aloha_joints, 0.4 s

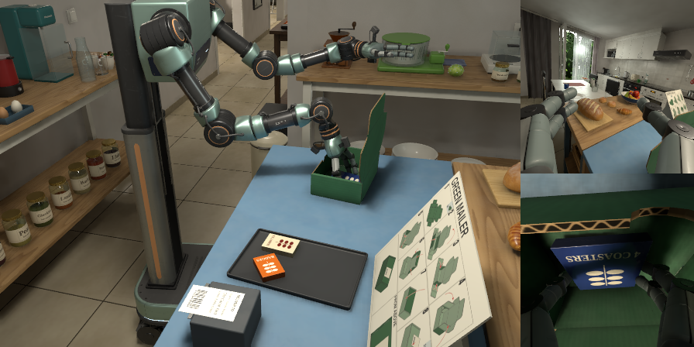R joints 20 -7 86 -15 -84 -70, 612 -227 30, 38 -14 -91, 34 94 0, 94, tips 0 -60 145, 12 53 146, -12 49 146. L joints 44 1 63 83 -47 23, 788 75 347, 68 -72 10, -73 -68 9, 85, tips 0 52 146, 12 -50 147, -12 -51 147. Torso joints 764. Base. Camera 475 -1480 734, -10 87 -48, 100 10 -3
[0.766, 0.014, 1.100, 1.443, -0.825, 0.394, 0.68, 0.000, 0.052, 0.146, 0.012, -0.050, 0.147, -0.012, -0.051, 0.147, 0.354, -0.117, 1.506, -0.260, -1.464, -1.226, 0.74, 0.000, -0.060, 0.145, 0.012, 0.053, 0.146, -0.012, 0.049, 0.146, 0.764, 0.000, 0.000, 0.000]

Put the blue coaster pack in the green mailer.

[0.769, 0.013, 1.094, 1.445, -0.824, 0.390, 0.68, 0.000, 0.052, 0.146, 0.012, -0.051, 0.147, -0.012, -0.051, 0.147, 0.353, -0.114, 1.487, -0.257, -1.445, -1.221, 0.75, 0.000, -0.061, 0.145, 0.012, 0.054, 0.146, -0.012, 0.049, 0.146, 0.764, 0.000, 0.000, 0.000]
